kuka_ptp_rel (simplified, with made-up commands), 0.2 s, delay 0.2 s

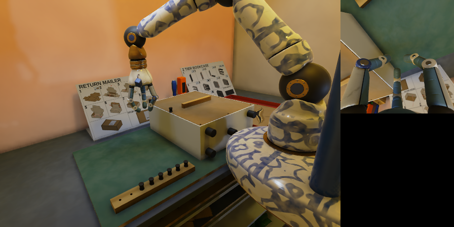R joints -6 34 34 88 -21 64 17, 496 248 204, 1 -1 -100, 88 47 0, 33, tips 0 -25 147, 21 12 146, -21 12 146. Torso joints 583. Base. Camera -130 567 434, 76 -54 -35, -60 -80 -7

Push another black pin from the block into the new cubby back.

PTP_REL {A1 -5.77, A2 -0.09, A3 -0.28, A4 4.40, A5 -0.80, A6 -4.09, A7 7.30}
GRIP(33.3)
